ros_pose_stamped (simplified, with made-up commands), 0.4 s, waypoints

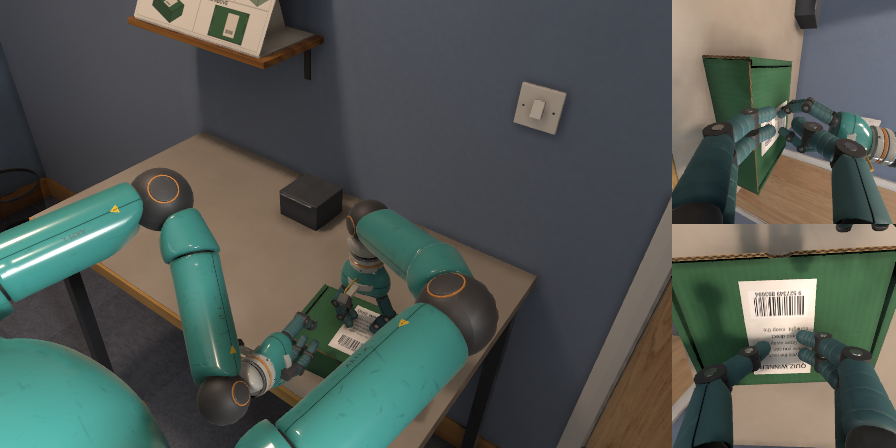R 584 -111 90, 1 1 -100, -4 100 1, 29, tips 0 -23 145, 12 21 146, -12 23 147. L 480 -60 121, 93 3 -36, 36 1 93, 16, tips 0 17 145, 12 -17 147, -12 -17 146. Base. Camera -71 -435 871, 68 40 -61, 52 -85 2
right_pose: {position: {x: 0.5841, y: -0.1107, z: 0.0898}, orientation: {x: -0.021, y: 1.000, z: 0.003, w: 0.006}}
right_gripper: {position: 0.0288}
right_thumb: {thumb_x: 0.0000, thumb_y: -0.0235, thumb_z: 0.1454}
right_index: {index_x: 0.0115, index_y: 0.0213, index_z: 0.1462}
right_middle: {middle_x: -0.0115, middle_y: 0.0235, middle_z: 0.1471}
left_pose: {position: {x: 0.4801, y: -0.0603, z: 0.1211}, orientation: {x: 0.573, y: 0.591, z: 0.407, w: 0.396}}
left_gripper: {position: 0.0163}
left_thumb: {thumb_x: 0.0000, thumb_y: 0.0169, thumb_z: 0.1453}
left_index: {index_x: 0.0115, index_y: -0.0165, index_z: 0.1467}
left_middle: {middle_x: -0.0115, middle_y: -0.0166, middle_z: 0.1465}
base: {forward: 0.0000, left: 0.0000, turn_left: 0.000}

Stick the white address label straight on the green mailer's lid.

right_pose: {position: {x: 0.5595, y: -0.1117, z: 0.0850}, orientation: {x: -0.021, y: 1.000, z: 0.003, w: 0.001}}
right_gripper: {position: 0.0301}
right_thumb: {thumb_x: 0.0000, thumb_y: -0.0234, thumb_z: 0.1455}
right_index: {index_x: 0.0115, index_y: 0.0218, index_z: 0.1464}
right_middle: {middle_x: -0.0115, middle_y: 0.0240, middle_z: 0.1473}
left_pose: {position: {x: 0.4890, y: -0.0133, z: 0.1333}, orientation: {x: 0.627, y: 0.649, z: 0.310, w: 0.300}}
left_gripper: {position: 0.0159}
left_thumb: {thumb_x: 0.0000, thumb_y: 0.0166, thumb_z: 0.1455}
left_index: {index_x: 0.0115, index_y: -0.0165, index_z: 0.1465}
left_middle: {middle_x: -0.0115, middle_y: -0.0159, middle_z: 0.1465}
base: {forward: 0.0009, left: -0.0001, turn_left: 0.000}
